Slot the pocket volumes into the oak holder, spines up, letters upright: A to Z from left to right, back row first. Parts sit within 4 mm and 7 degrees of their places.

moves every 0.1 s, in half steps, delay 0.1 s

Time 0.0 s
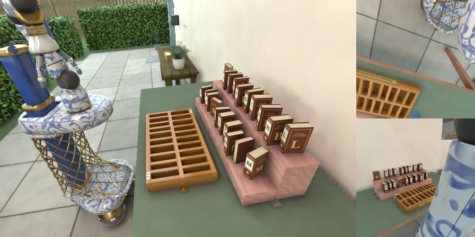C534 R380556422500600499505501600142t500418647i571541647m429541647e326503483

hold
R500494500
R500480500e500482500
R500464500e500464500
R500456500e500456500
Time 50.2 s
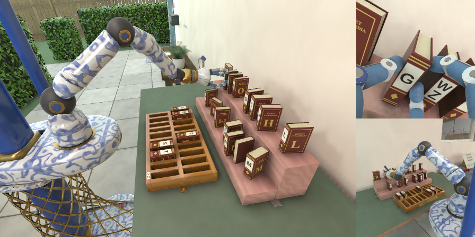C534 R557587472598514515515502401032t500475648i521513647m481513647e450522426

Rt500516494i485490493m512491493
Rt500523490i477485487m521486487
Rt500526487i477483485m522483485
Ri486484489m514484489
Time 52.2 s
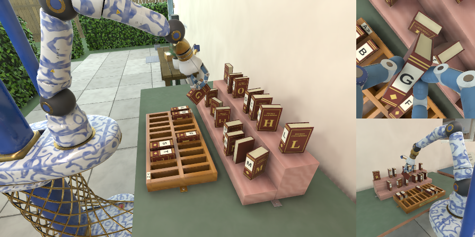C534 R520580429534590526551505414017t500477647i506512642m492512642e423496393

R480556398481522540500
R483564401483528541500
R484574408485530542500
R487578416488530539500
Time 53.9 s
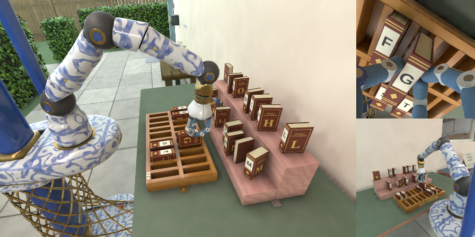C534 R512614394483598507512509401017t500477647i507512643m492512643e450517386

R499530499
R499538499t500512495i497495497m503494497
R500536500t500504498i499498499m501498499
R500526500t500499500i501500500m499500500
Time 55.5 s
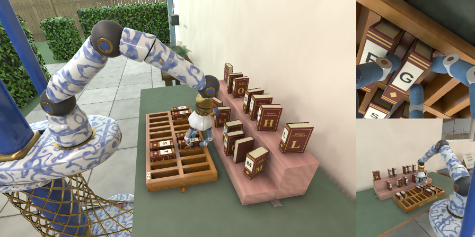C534 R512624394483598508512510401038t500472647i522514646m477514646e453521385

R500476500502502493500
R500460500502506482500
R506444503502510468500
R515436507503512456500
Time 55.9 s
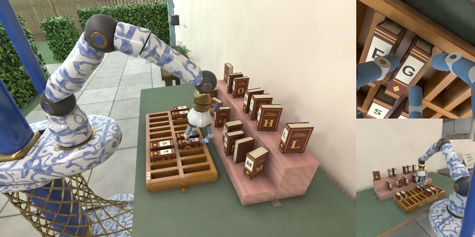C534 R513617394494599509509510401044t500470647i526515647m474515647e444512385

R529434514503512445500
R542436518500512439500
R550438521500510439500
R562442524499504438500
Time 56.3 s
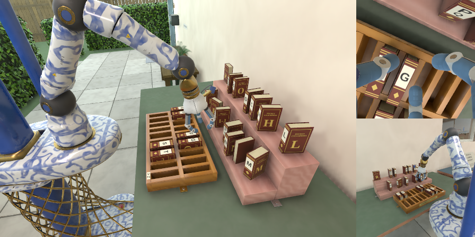C534 R521603397536593509504508400044t500470647i526515647m474515647e429500389

R569446526499500438500
R570450527500496436500
R573454527500494436500
R574460526502490438500e534522484
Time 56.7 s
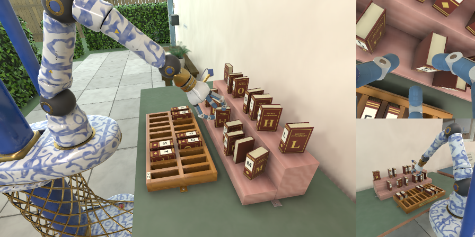C534 R535591402570571509507506400044t500470647i526515647m474515647e426498390

R573466527502486441500
R562478524503486448500
R549488517504488455500
R537498509504492469500
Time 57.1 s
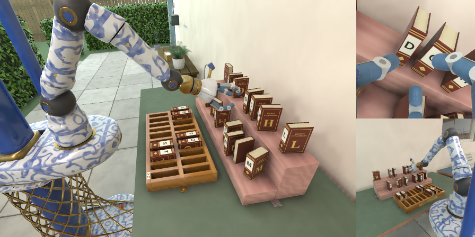C534 R552582409593531518518501402044t500470647i526515647m474515647e438506384

R524504505502496484500
R513506505
R504502502500498497500
hold
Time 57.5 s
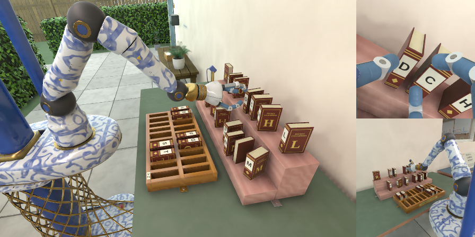C534 R556582410596521521521500402044t500470647i526515647m474515647e442510383

hold
R514508503
R528514504
R538520505
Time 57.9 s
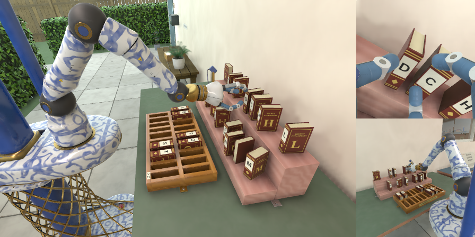C534 R558583410596520521522500402044t500470647i526515647m474515647e444513383

R541522508
R531516507
R520508503
R508502500
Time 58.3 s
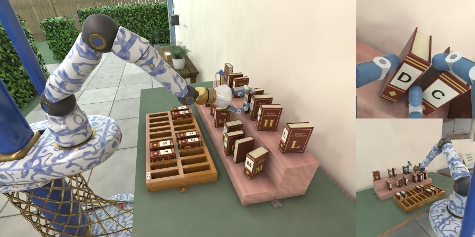C534 R566587412595521522522500402044t500470647i526515647m474515647e450518383

hold
R500500500
Rt500506500i495497500m505497500
Rt500510500i491495500
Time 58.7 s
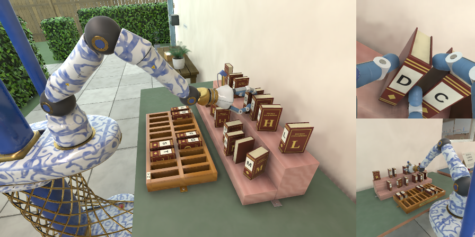C534 R567587412595520521522500402044t500470647i526515647m474515647e450518383

Rt500505500i496497500m505497500
Rt500502499i499499499m502499499
Rt500510495i490492494m512492494
Rt500519491i479487488m521487488
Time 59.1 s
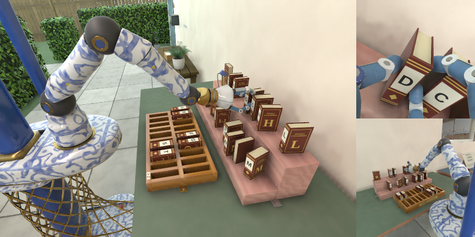C534 R567588412595521521522500402033t500475647i520513646m480513646e450518383

Rt500524488i475484484m525484484
Ri481485488m517485489
Rt500525488i492485493m507485494
Rt500523489i496484495m504484495
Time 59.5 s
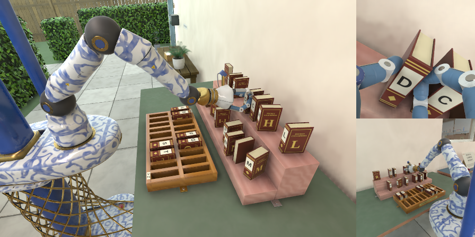C534 R567588412595521521522500402018t500475646i506512641m493512641e450518383

Ri497483495m503483495
hold
Rt500524488i498482494m502483494
Rt500523488i499482495m500483495
Ri501482495m499483495
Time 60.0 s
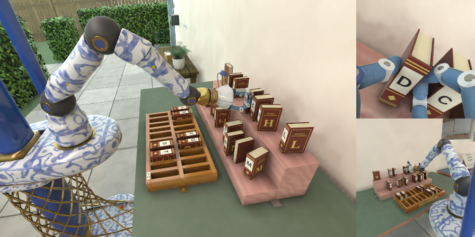C534 R567588412595521521522500402018t500475646i507511642m493511642e450518383

R497494500500500503500
R494484500t500525487i501482495m499483495
R484472501498504513500t500526487i502482495m498482496
R473460504496508525500
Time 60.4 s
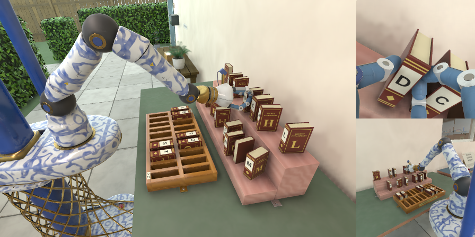C534 R565585412595525520521501402018t500474646i507510641m492510641e447514384

R457456510496510540500i503482496m497482497
R442462514496512554500
R427474519496514559500
R419482525498512562500
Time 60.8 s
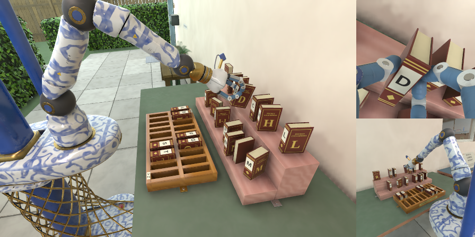C534 R553578414581558511511503401018t500473646i507510642m492509642e432501398

R414492526500508564500e463478554
R413506522500506564500
R415522520498502562500
R417534523498496562500t500527486i503482496m496482496
